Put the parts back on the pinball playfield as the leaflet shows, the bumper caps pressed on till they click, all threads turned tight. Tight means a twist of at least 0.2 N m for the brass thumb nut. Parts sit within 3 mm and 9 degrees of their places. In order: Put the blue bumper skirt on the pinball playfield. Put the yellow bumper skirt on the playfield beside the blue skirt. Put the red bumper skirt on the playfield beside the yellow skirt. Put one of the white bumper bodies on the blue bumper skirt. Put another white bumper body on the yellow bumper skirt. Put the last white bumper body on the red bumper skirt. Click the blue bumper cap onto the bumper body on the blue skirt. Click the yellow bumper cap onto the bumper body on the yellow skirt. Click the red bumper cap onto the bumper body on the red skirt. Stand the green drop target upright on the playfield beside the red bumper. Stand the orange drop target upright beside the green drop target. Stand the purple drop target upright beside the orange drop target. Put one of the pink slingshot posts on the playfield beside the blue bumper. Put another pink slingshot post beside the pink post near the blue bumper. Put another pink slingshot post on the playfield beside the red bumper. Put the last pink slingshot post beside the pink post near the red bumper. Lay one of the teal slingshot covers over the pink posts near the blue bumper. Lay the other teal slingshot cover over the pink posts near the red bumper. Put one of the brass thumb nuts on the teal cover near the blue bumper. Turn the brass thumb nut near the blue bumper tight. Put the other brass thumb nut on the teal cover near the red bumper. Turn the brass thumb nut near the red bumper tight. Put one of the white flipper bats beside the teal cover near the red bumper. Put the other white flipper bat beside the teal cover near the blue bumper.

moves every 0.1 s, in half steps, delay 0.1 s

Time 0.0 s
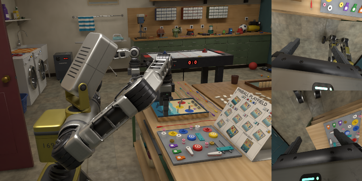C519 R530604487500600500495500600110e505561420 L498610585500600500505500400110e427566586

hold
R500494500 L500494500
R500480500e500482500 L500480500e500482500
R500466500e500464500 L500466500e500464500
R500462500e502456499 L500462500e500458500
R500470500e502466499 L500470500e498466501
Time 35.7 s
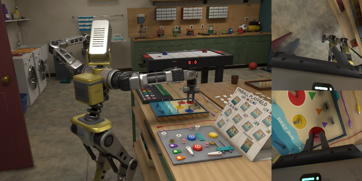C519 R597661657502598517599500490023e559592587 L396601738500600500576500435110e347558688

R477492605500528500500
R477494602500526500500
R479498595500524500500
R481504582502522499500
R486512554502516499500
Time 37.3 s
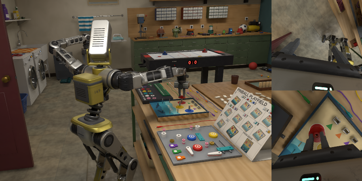C519 R589665692507598516590500457023e548598623 L397601738500600500576500435110e347558688

R500510500
R500506500
hold
hold
hold
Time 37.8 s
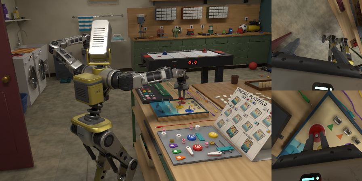C519 R589667692507598516590500457023e548599623 L396601738500600500576500435110e347558688

R500508500
R500520500
R500534500
R500540500
R500532500
R500520500
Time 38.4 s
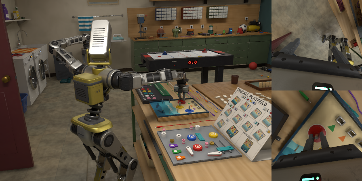C519 R589673692507598516590500457023e547603624 L397601738500600500576500435110e347558688

hold
hold
hold
R500500500500500500513
hold
hold
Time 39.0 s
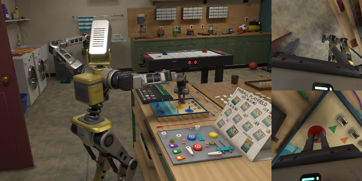C519 R589676692508598516590500457027e547605625 L396601738500600500576500435110e347558688

hold
R500494500
R500484500
R500464497
R501440492
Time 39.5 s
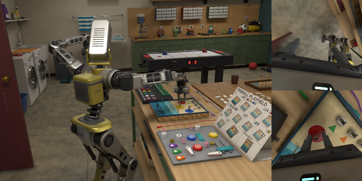C519 R589674692508598516590500457036e547604624 L397601738500600500576500435110e347558688

R504432470498502501500
R506442439496506501500e532442436
R508464411494508502503
R508488398495508504500
R509504397495506504503
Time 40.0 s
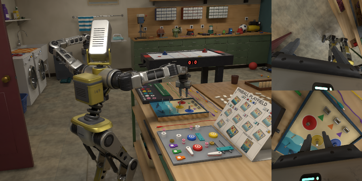C519 R590660678508599513588499453039e554591610 L396601738500600500576500435110e347558688

R509512397495506504500
R508514398495508504500
R509516397494508502500
R509516397494508502504
R509516397495508504500
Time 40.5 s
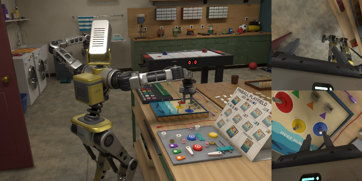C519 R592663650506599508585500447044e559589585 L396601738500600500576500435110e347558688

R508516396495506504500
R506514397495506504500
R508514398495508504500
R509516397495508504500
R509516397494508502503
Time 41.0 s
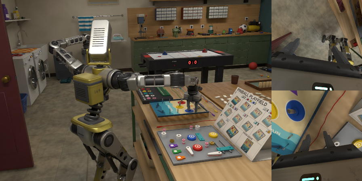C519 R595667621503600505581500441044e556592562 L396601738500600500576500435110e347558688

R509514397494508502500
R509516403497506503500
R508520414497506503500
R505522438497506503500
R503524466
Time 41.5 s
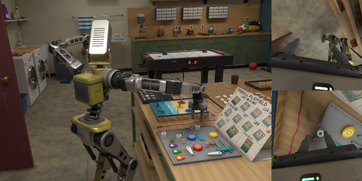C519 R597672596501600501577500436047e549597546 L396601738500600500576500435110e347558688

R501518486498502501500
R500508494
R500502500
hold
hold
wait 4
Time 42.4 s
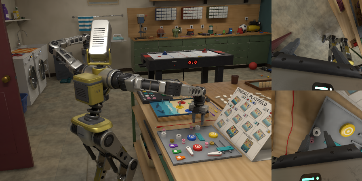C519 R597675593500600500576500435047e548598544 L396601738500600500576500435110e347558688

R500500503
hold
R500500500
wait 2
R500508500
R500520500499500498500
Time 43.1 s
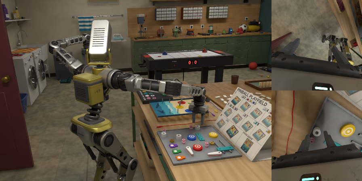C519 R597675593500600500576500435047e548598544 L396601738500600500576500435110e347558688

R500532500
R500538500
R500530500
R500516500
R500506500
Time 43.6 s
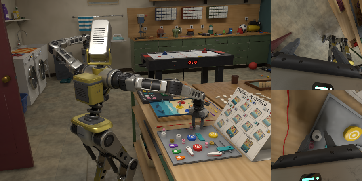C519 R597683593500600500576500435047e550599547 L397601738500600500576500435110e347558688

hold
hold
R500500500500500500476
hold
hold
hold
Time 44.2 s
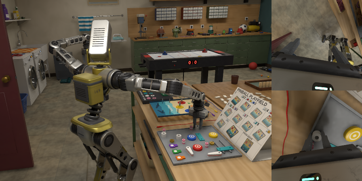C519 R597683593500600500576500435029e550599547 L396601738500600500576500435110e347558688

hold
R500500500500500500493
R500500500500500500504
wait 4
R500488500
R500474503
R499456520
R499446538
R498448565
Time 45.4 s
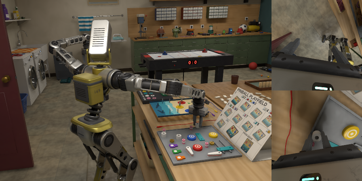C519 R597678595500600500576500435029e549598546 L397601738500600500576500435110e347558688

R498458586
R498466596
R497472598
R495474599
R497476598
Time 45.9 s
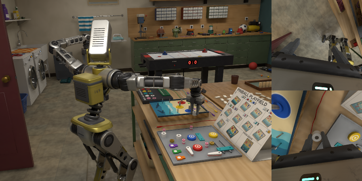C519 R596667617500600500576500435029e556594560 L397601738500600500576500435110e347558688

R497476598
R497476598
R496480590
R497488576
R499504551
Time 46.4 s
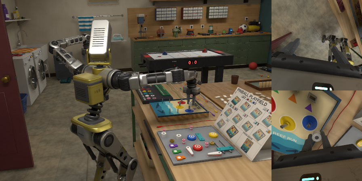C519 R595661643500600499576500435029e559591583 L396601738500600500576500435110e347558688

R501514526
R501512507
hold
hold
hold
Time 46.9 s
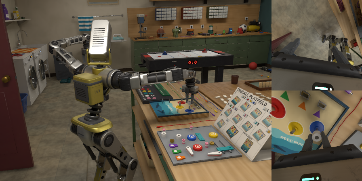C519 R595662650500600500576500435029e559592590 L396601738500600500576500435110e347558688

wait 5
R502506499501500502500
R502514499
R500520500
R501524502
R501536502
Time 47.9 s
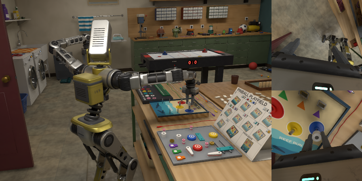C519 R595665650500600500576500435029e559594590 L397601738500600500576500435110e347558688

R500544500
R500534500
R500516500
hold
hold
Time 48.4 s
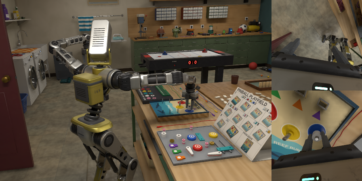C519 R595673650500600500576500435029e559597591 L397601738500600500576500435110e347558688

hold
R500502500500500500512
hold
hold
hold
R500492500
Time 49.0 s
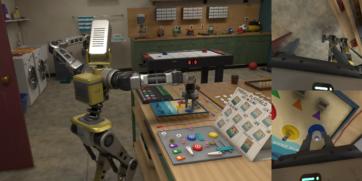C519 R595673650500600500576500435041e559597591 L397601738500600500576500435110e347558688

R500482500
R497466490
R491452474
R481456450
R470476425
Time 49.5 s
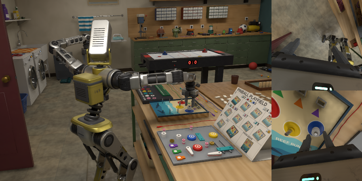C519 R594666648500600500576500435041e559594587 L397601738500600500576500435110e347558688

R464496409e489490399
R462506404
R463510405500500500503
R463512405
R463510405
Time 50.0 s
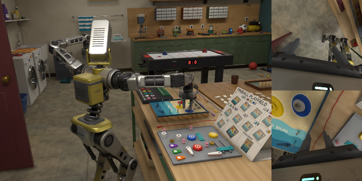C519 R585664624500600501576500435044e556593560 L396601738500600500576500435110e347558688

R463510405
R463512405
R463512405
R463512405
R463510405498500501500e424540431
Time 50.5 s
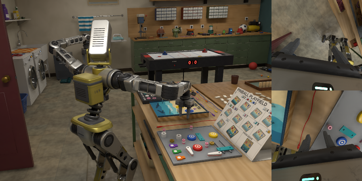C519 R575667599501600501576500435044e542601535 L397601738500600500576500435110e347558688

R463510405
R462512406
R464514409
R469516421e423514463
R477520443e442514476
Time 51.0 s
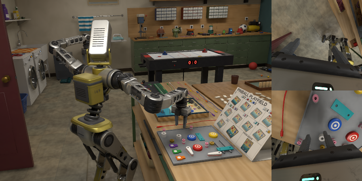C519 R565671573500600500576500435044e519609518 L396601738500600500576500435110e347558688

R488524468e472504489
R495518488e492498497
R499508496e497502500
hold
hold
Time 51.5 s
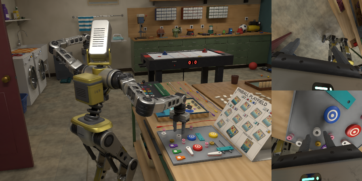C519 R562675565500600500576500435044e510611514 L397601738500600500576500435110e347558688

hold
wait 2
R500510500
R500520500
R500532500
R500538500
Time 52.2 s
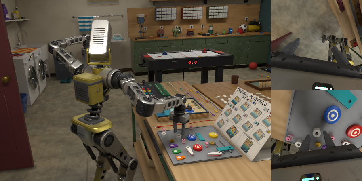C519 R562677565500600500576500435044e511611515 L396601738500600500576500435110e347558688

R500528500
R500516500
hold
R500502500
R500500500500498500479
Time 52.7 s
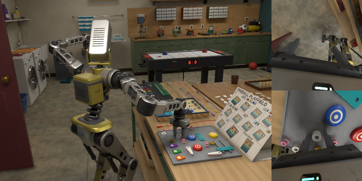C519 R562683565500600500576500435044e512610515 L396601738500600500576500435110e347558688

hold
hold
hold
hold
R500500500500500500493
R500500500500500500504
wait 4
R498488501
R501476507
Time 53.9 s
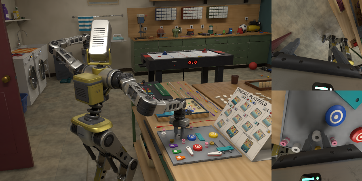C519 R562683565500600500576500436029e512610515 L396601738500600500576500435110e347558688

R505468530e517504507
R511466556
R517470581
R517476596
R518480601
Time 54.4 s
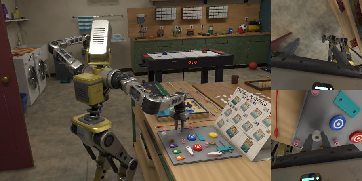C519 R564676576500600500577500436029e521609519 L396601738500600500576500435110e347558688

R518480601
R518480601
R518480601
R518480601
R518480601
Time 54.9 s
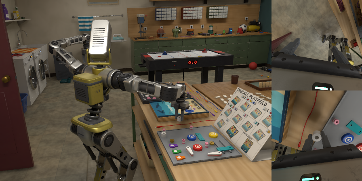C519 R569670603500600500576500436029e544600537 L397601738500600500576500435110e347558688

R519480602e548460593
R520480599
R520478599
R517482599
R518480601
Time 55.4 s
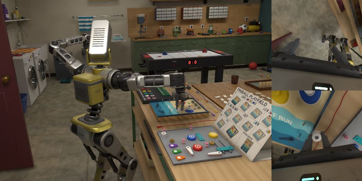C519 R574665631500600500576500436029e556591563 L396601738500600500576500435110e347558688

R518480601
R518480601
R518482598
R517490591e490500596
R514500578e485502581
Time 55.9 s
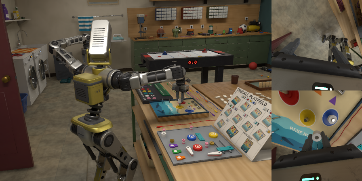C519 R579660658500600500576500436029e558589591 L396601738500600500576500435110e347558688

R509512547
R505520522
hold
R501504502
hold
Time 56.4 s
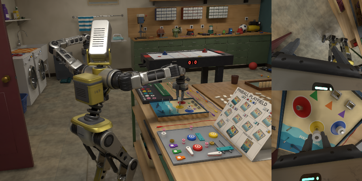C519 R581662670500600500577500436029e556590604 L397601738500600500576500435110e347558688

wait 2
R502508499
R502516499
R500520500
R500522500
R500534500
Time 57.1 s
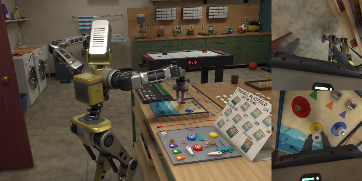C519 R581665670500600500577500436029e556592604 L397601738500600500576500435110e347558688

R500544500
R500534500
R500516500
R500504500
hold
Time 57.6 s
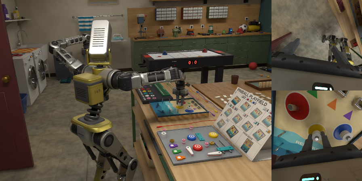C519 R581673669500600500577500436029e556596605 L397601738500600500576500435110e347558688

hold
R500502500500500500512
hold
hold
hold
R500492500
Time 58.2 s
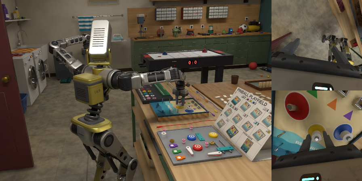C519 R581673669500600500577500436041e556596605 L397601738500600500576500435110e347558688

R500480500
R502464487502496499500
R504450465502490499500
R505456435502480499500
R504478410503470497500
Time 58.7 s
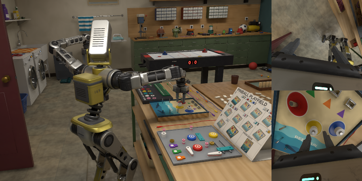C519 R581665664501600501580500440041e557592600 L396601738500600500576500435110e347558688

R502496395503466497500
R497504392504464499500
R491508394504464499503
R484510395503464500500
R477512396503464500500
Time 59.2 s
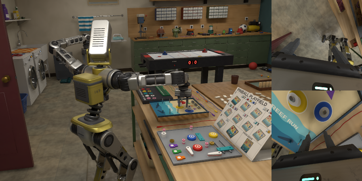C519 R580664636502600506595500469044e558591570 L397601738500600500576500435110e347558688

R471512396504464499500
R465510398504464499500
R461508402503464500500
R453510403503466500500
R446510407504466502500e419542412
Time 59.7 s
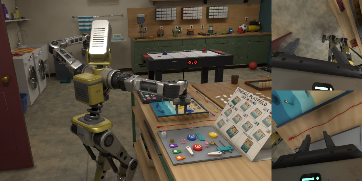C519 R571667609500599510600499503044e546599540 L397601738500600500576500435110e347558688

R440510409504464502500e410546420
R435510416504464502500e403544430
R431510417503464503500
R426510421503464503500
R426512426503466503500e393510455
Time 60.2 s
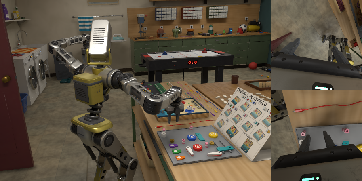C519 R554670585495599513594500535044e520610519 L397601738500600500576500435110e347558688

R430514437504468502500e399506468
R444518453503474503500e421504478
R467522473501482502500
R487520488500490503500
R497510497498496501500
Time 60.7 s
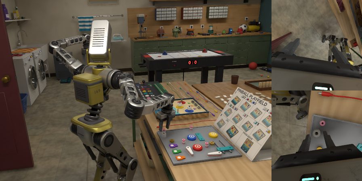C519 R539674572491598515583499556044e497611511 L396601738500600500576500435110e347558688

R500502500
hold
hold
hold
R500510500
R501520502
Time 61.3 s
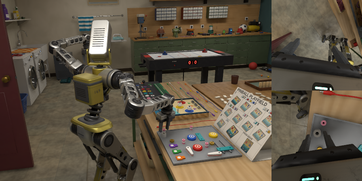C519 R539675572490599514582500557044e497611511 L396601738500600500576500435110e347558688

R501530502
R500534500
R500528500e509488498
R500516500e511480498
hold
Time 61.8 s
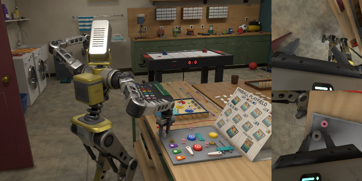C519 R539682572490599514582500557044e500610511 L396601738500600500576500435110e347558688

R500502500
hold
R500500500503500500479
hold
R500500500500500500500
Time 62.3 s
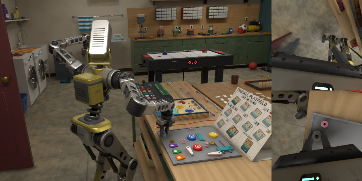C519 R539683572490598515582500557029e500609511 L397601738500600500576500435110e347558688

hold
R500500500500500500494
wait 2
R500488500
R503472503500502500500
R517454517500506500500
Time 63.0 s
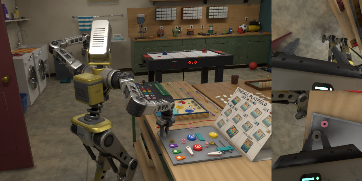C519 R539682572490598515582500557029e500608511 L397601738500600500576500435110e347558688

R534442534498510501500e539506509
R553450555498514501500
R566464570500516500500
R569478580502518499500
R570484585502518499500e601490556
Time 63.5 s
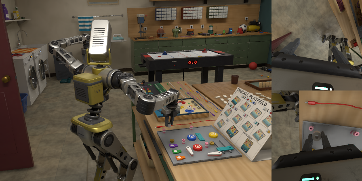C519 R550670583491598515588500548029e515608516 L396601738500600500576500435110e347558688

R567486587500518500500
R563486588500518500500
R559488589502518499500
R556488592502518499500
R551488596502516499500
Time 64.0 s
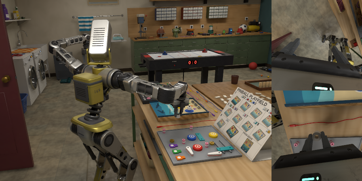C519 R568666607494598516595501532029e540601534 L397601738500600500576500435110e346558688

R548488599502516499500
R544486600500518500500
R539486601500518500500
R535486602500516497500
R531486603500516497500e522478600
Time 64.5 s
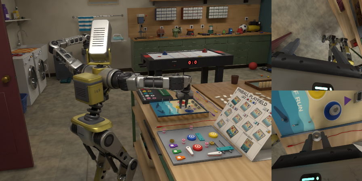C519 R580662634496598517599501516029e555594559 L397601738500600500576500435110e346558688

R526488604502518499500
R523486607502518499500
R518486606500518500500
R513488607500518500500
R510488607502518499500
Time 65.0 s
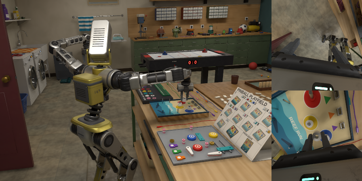C519 R587659663500598517600500500029e559591588 L397601738500600500576500435110e347558688

R506490605502516499500
R504502597500516500500
R501514584500514500500
R500522552500510497500
R501524523500506497500
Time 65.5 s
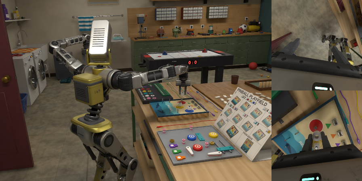C519 R588658690502598517599501485029e550595619 L396601738500600500576500435110e347558688

R503516503502504499500
hold
hold
hold
hold
